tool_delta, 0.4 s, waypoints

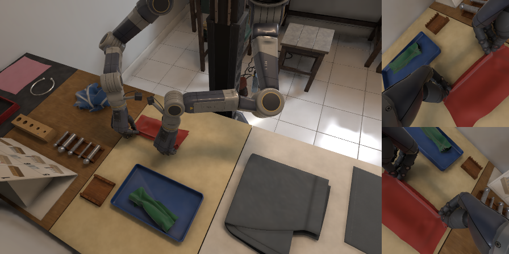R -313 777 562, 20 95 26, -27 31 -91, 0, tips 15 46 123, 27 52 126, 4 57 124, -13 51 122, -29 53 110. L -162 776 482, 11 95 30, 61 -31 73, 0, tips 12 -44 123, 22 -49 125, 4 -55 126, -13 -51 122, -29 -52 110. Base. Camera 800, -7 81 59, 100 9 0

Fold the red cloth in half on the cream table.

R498507499500500500547t500470501i494525499m500520501r501526500l502526499 L497493500499500500547t503528501i499471499m501478499r500474500l500473500 B500500500
